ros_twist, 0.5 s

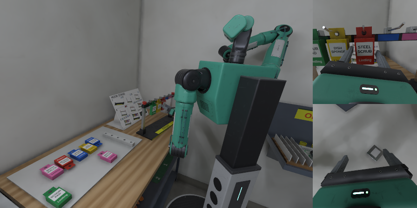R 362 -287 551, 25 -78 -58, 25 63 -74, 110. L 530 202 203, 72 64 25, 69 -69 -21, 70. Base. Camera -608 605 608, 91 -27 -31, -25 -96 9

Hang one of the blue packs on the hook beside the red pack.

right_twist: {linear: {x: 0.000, y: 0.001, z: 0.000}, angular: {x: 0.00, y: 0.00, z: 0.00}}
right_gripper: {position: 0.110}
left_twist: {linear: {x: -0.022, y: -0.018, z: 0.000}, angular: {x: 0.00, y: 0.00, z: 0.00}}
left_gripper: {position: 0.068}
cmd_vel: {linear: {x: 0.000, y: 0.000}, angular: {z: 0.000}}
